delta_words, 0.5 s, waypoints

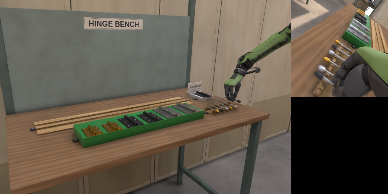R 492 379 1229, 3 100 -5, -86 0 -52, 3, tips 15 37 124, 24 55 125, 6 55 125, -10 42 57. Base. Camera 431, 1 29 96, 100 -2 0

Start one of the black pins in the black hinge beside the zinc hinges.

R left 39 up 28 near 8 cw 11 tipleft 3 close 3t501511496i499496499m500494497r500501499 B500500500
